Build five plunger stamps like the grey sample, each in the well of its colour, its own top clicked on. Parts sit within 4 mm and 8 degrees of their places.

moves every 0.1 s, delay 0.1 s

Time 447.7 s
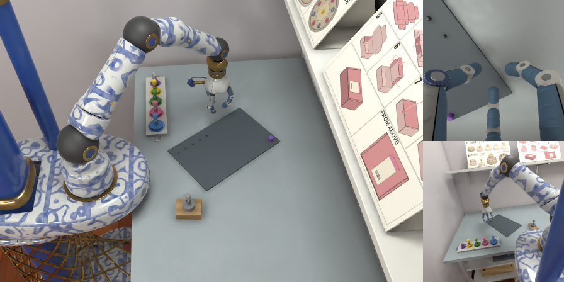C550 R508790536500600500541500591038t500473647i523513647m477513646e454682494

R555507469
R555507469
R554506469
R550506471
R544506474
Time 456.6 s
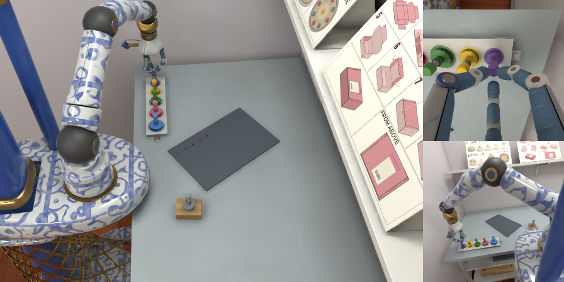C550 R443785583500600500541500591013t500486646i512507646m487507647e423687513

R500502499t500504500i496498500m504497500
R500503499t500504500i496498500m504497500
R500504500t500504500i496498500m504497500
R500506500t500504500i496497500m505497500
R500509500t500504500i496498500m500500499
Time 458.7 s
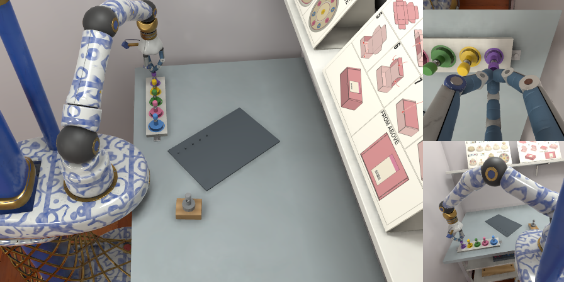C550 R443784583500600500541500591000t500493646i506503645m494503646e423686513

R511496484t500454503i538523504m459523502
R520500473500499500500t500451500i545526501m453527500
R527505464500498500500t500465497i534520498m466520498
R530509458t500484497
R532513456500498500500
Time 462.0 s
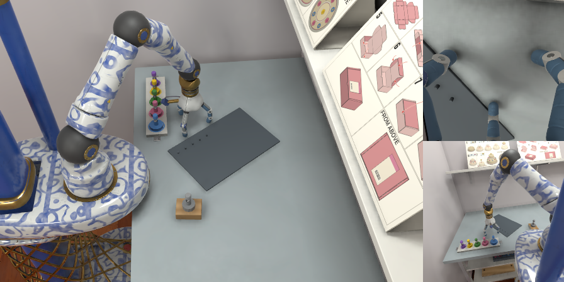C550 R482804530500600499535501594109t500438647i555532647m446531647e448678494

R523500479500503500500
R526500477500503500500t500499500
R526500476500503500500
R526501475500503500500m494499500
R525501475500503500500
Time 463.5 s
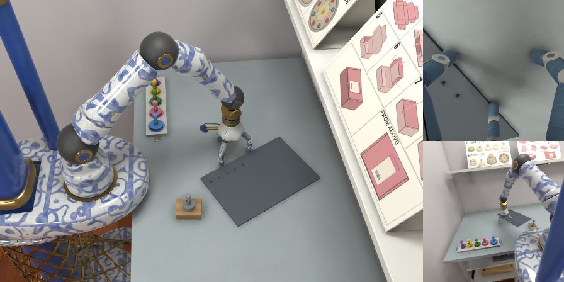C550 R517804496500600500546500589110t500437647i555532647m445532647e468681474

R506501468499493500500i500499500m493497499
R502500466499490500500m495497499
R501500466500487500500t500499500i499499500m498498500
R501500465500486500500t500503500i493497501m508498501
R502500465500486500500t500506500i488494501m516496502
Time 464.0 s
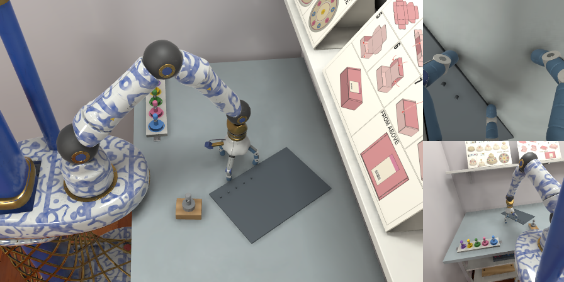C550 R520804480500600500532500595111t500441647i555531647m439530646e470679464

R503500466499485500500t500508500i485492500m519494501
R506500466500485500500t500490500i505502500m500502500e503500481
R508500466500485500500t500484499i509505499e504501480
R510501466500485500500t500480499
R511501467500485500500t500483498
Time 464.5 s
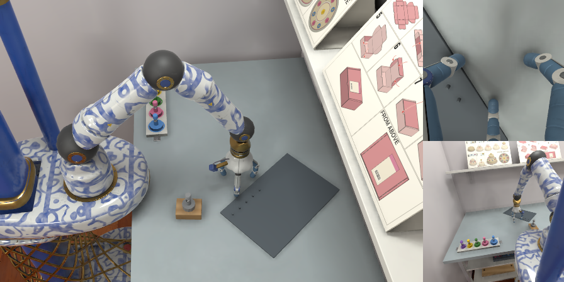C550 R522803463500600500507500600097t500446647i549528647m449529647e472678453

R512500468500485499500t500487499
R513500469500485499500t500491499
R516500470500485500500t500494499
R518500471500485500500t500497499
R519500472500485500500
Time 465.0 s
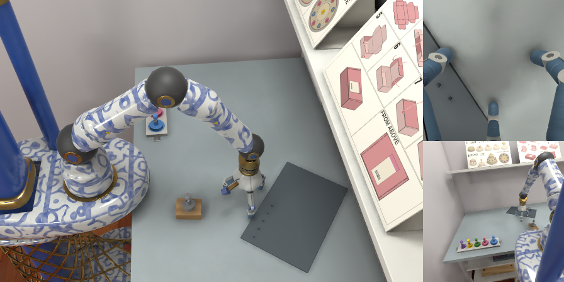C550 R528804448500600500483500599112t500433646i554531646m446531647e475681441

R520500473500485499500t500498499
R522500474500485499500t500498500
R525500477500484499500t500499500
R527501479500484499500t500498500
R520500482500487500500t500504500
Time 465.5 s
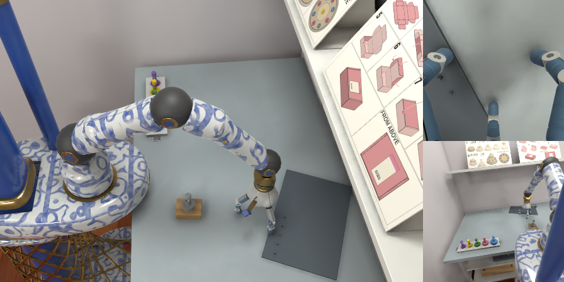C550 R540803433500600500455500589112t500432646i554531646m446531647e478688430

R516500488500492499500t500503501
R512502494500495500500
hold
R503502499t500493500
hold
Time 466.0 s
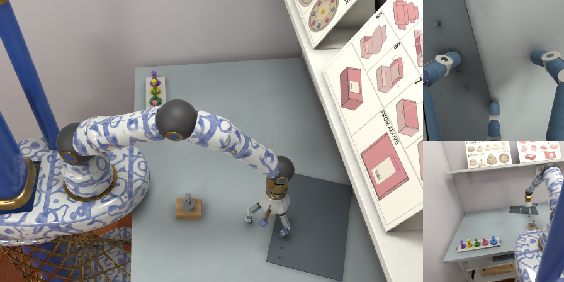C550 R546803427500600499444500583105t500443647i554531646m447533647e481693427

Rt500491499
R501502500501500500500t500491499m497498499
R498500500t500490499
R494498499t500490499m496498499
R487491498
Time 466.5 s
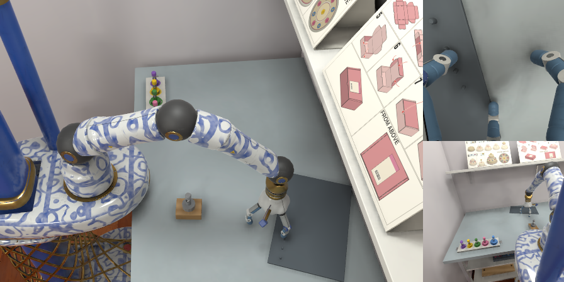C550 R546803427500600500443501582109t500437647i554531646m446531646e481692427

R480482498m500501500
R473473499t500501500
R468468499t500505500
R465467498
R466468498t500504500
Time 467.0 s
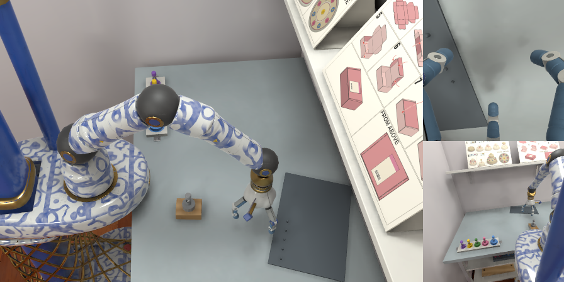C550 R533791426501600500444501583112t500434646i554531646m445531646e471680426

R472474498
R479482499
R488490500
hold
hold
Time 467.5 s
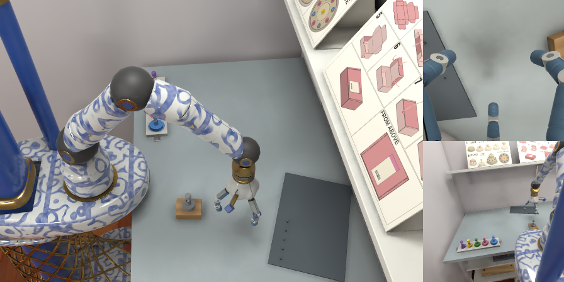C550 R522781425501600500444500583110t500437646i554531646m445531646e458668427

hold
Rt500500501m500500501
Rt500496501i504502501m497502501
Rt500489501i510506501m491506501
Rt500487501i514508500m487508500
Rt500488500i513507499m487508499
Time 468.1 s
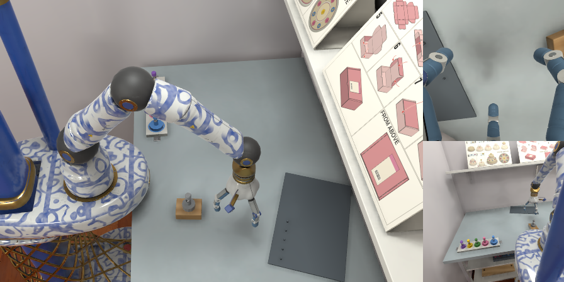C550 R522781425500600500444500583124t500430647i561535647m439535647e458668427

Rt500492499
Rt500494499i504502500m497502500
hold
hold
R501500500t500509500i495497500m505497500
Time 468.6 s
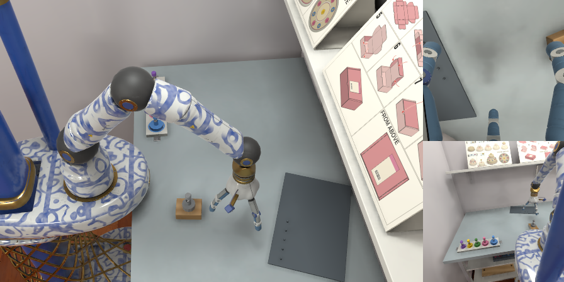C550 R522781425500600500444500583142t500418646i572541646m429541646e458668427

R502500500t500513500i490495500m509494500
R505501500500501500500t500512500i490495500m510494500
R507502500500502500500t500509500i490495500m510494500
R510503501500502500500t500506500i490494500m510495500
R512504501500503500500t500505500i491494500m510495500
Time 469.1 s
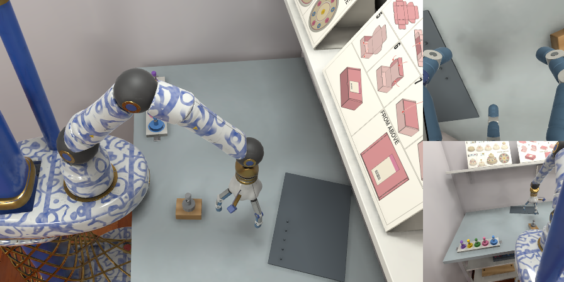C550 R524782425500600500445500584120t500433647i559534647m441534647e460669427

R514505501500504499500t500504500i491494500m510495500
R516505501500504499500t500506500i490494500m510494500
R519505501500505500500t500507500i490495500m510494500
R521506501500505500500t500508500i490495500m510494500
R522507501500505500500t500508500i490494497m510494497
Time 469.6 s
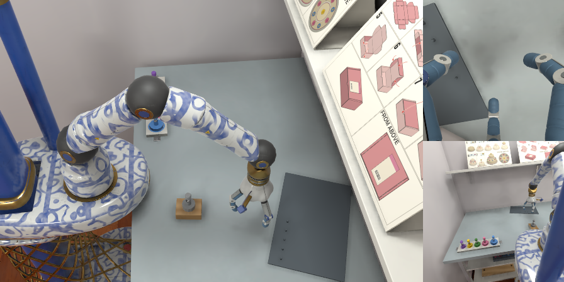C550 R533784426500600500452500588092t500442647i545526647m456526647e466674427

R522507501500506499500t500508499i490494493m510494492
R523507501500506499500t500508500i490494490m510494489
R522507501500506500500t500508500i489494489m510494489
R522507501500505500500t500511494i490494491m510494492
R521507501499505499500t500512490i491495495m509494496
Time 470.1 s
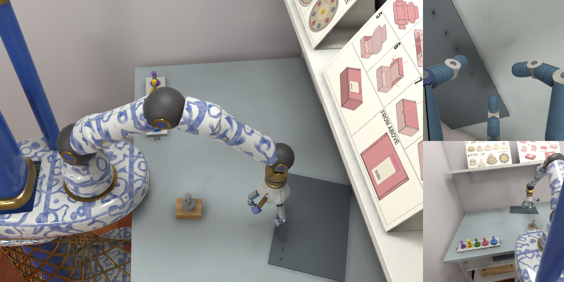C550 R545788427499600500461499592059t500454647i529517636m472516635e474683428

R519507501499505499500t500511488i492495498m508495499
R517506501500504499500t500512491i490494500m510494500
R515505501500504500500t500509495i490494500m509495500
R513505500500503500500t500508498i496498500m505497500
R512505501500503499500t500505499i496498499m504498499
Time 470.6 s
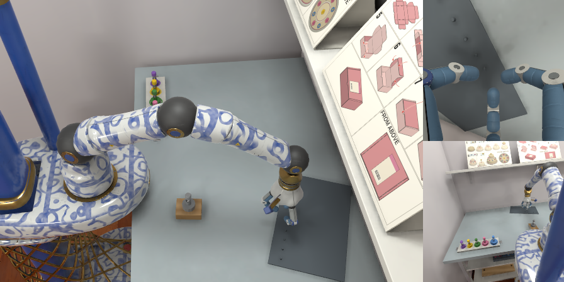C550 R554791427500600500469500595026t500472633i515509633m485509633e481692429

R510504500t500505500i498499500
R507503500500502500500t500506500
R505503500t500506500
R503503500t500506500
R502502500t500505500
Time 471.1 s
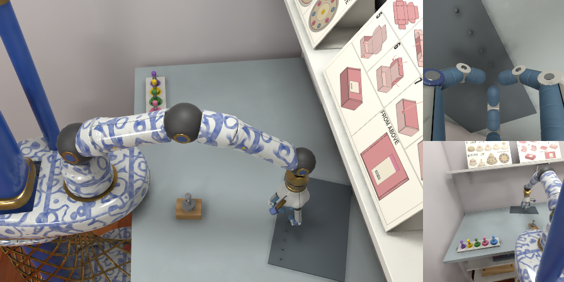C550 R558793427500600500472500596018t500480633i513508633m487507632e484698430

Rt500501499i498499499m502499499
Rt500504497i493496495m507496496
Rt500501499i498499499m501499499
Rt500504498i495497497m504498497
Rt500500502i504502503m496502503
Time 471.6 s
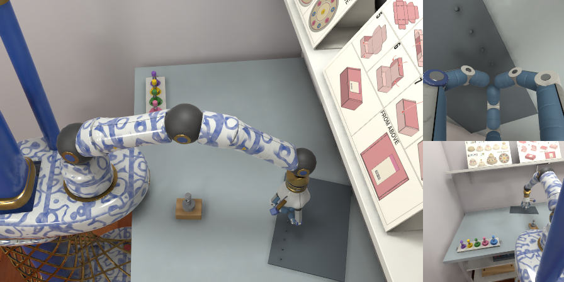C550 R559794427500600500472500596008t500485631i509505630m491505630e485699430

R500501499m497502502
R501504498
R501509498i502501501
R500513499
R500516500
R500517500
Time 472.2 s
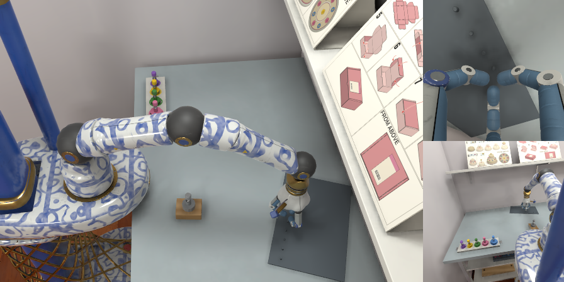C550 R559797427500600500472500596013t500485633i512507633m488507632e486701430

R500515500
R499510500
hold
R500501500
hold
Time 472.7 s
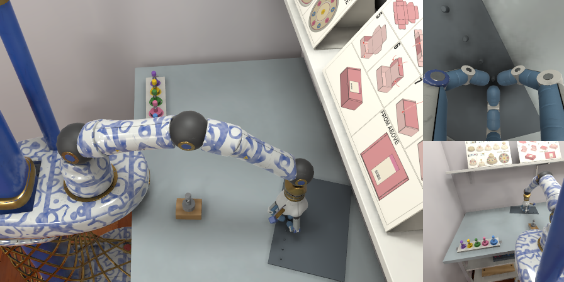C550 R559804427500600500472500596013t500485633i512507633m488507632e487704429

hold
R500501500
R500503500
R500505500
R500505500
R500505500
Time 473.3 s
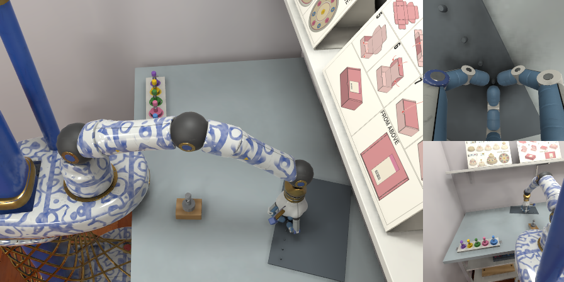C550 R559806427500600500472500596013t500485633i512507633m488507632e487705429

R500506500
R500505500
R500499500
hold
hold
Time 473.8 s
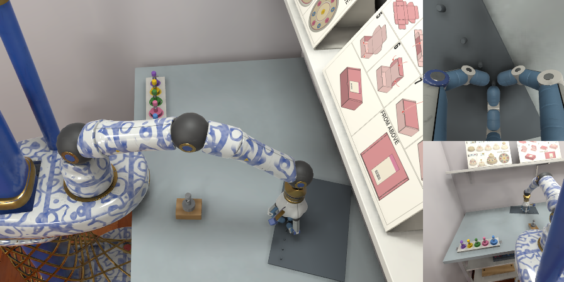C550 R559806427500600500472500596013t500485633i513507633m488507632e488706429

hold
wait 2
R500500500t500505500i495498500m504498500
R500501500
Rt500505500i495497500m504498500
R500502501t500505500i496497500m500500501
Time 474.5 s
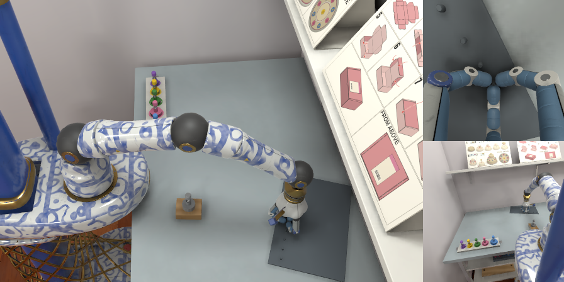C550 R559806427500600500472500596006t500489633i509506633m490506633e488706429

Rt500505500i496497500m499500500
R499502500t500501500i496497500
Rt500502498i496498497m505497497
Rt500505495i493496493m510494493
Rt500508493i490494490m513493490
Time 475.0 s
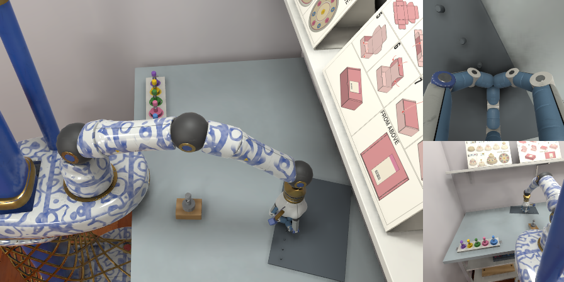C550 R559806427500600500472500596002t500492632i506504632m490505632e488706429

R500501500t500508495i491494492m512494492
hold
R500501500
R500502500t500507495
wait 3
R499502502500501500500
R498502506
R496502513500502500500
R494502520500503500500
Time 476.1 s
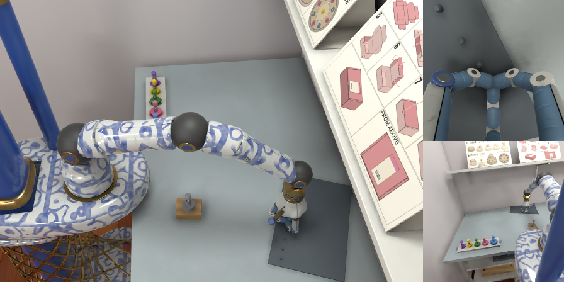C550 R559807427500600500473500596001t500492632i506503632m491504632e488705430

R494502522500503500500
R495502517500503500500
R497502510
hold
Rt500509494i492496494
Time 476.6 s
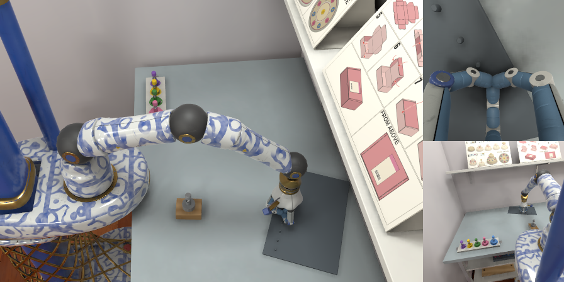C550 R557807434501600499478501598001t500491632i506502631m491504632e487702434

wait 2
R500500502t500505497i496498497m506497496
R499500503t500500501i499500500m501500500
R499498503t500499500i501500500m499500500
R499494502t500498500i502501500m498501500
R496486501t500498499i503502500m498501500
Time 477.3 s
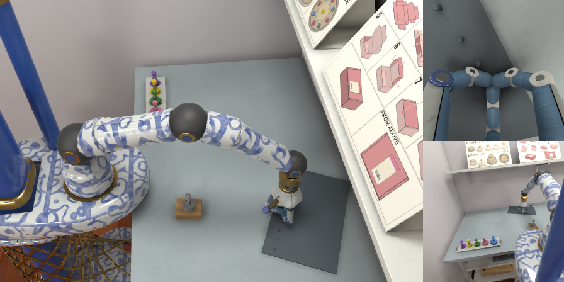C550 R557806435501600500478500597002t500489633i506502632m491504632e487702434

R491477501t500497499i504502500m497502500
R481470501t500492500i509506501m493505500
R472467502t500487501i513508501m489508500
R466468503t500483502i516510501m485509501
R465472503t500488501m489507501
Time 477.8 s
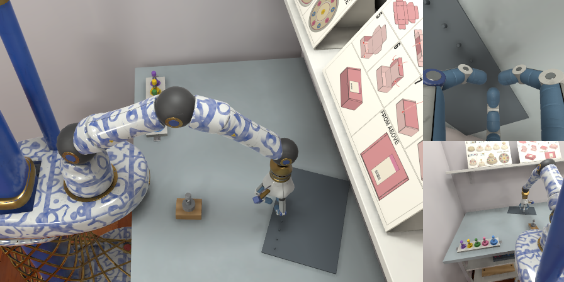C550 R547792436501600500478501597024t500479633i516509632m483510632e480688434

R472480502
R482487501
R491494501t500499499i501501500
Rt500500499
R500499500
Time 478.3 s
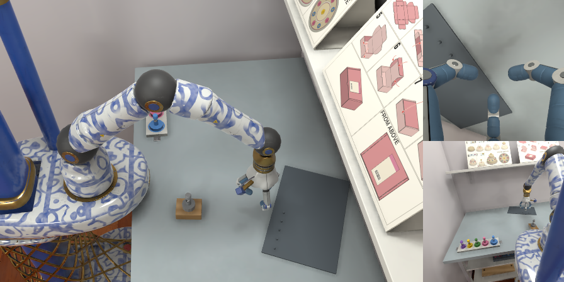C550 R537785437501600500478501597044t500469633i526515633m474515633e469676434

hold
hold
hold
hold
hold
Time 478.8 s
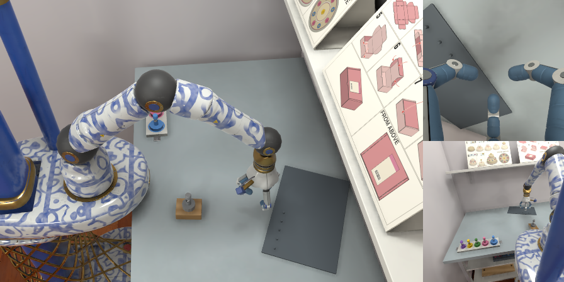C550 R537784437501600500478500597044t500470633i526515633m474515633e470676434

hold
hold
hold
hold
hold
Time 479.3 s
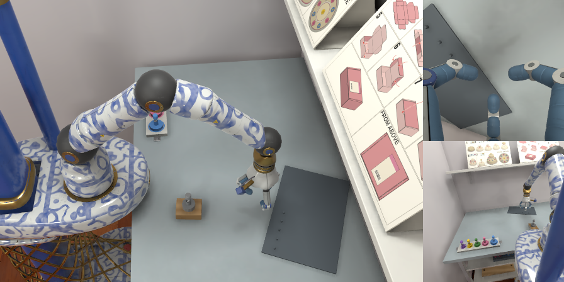C550 R537784437501600500478500597044t500470633i526515633m474515633e470676434

done
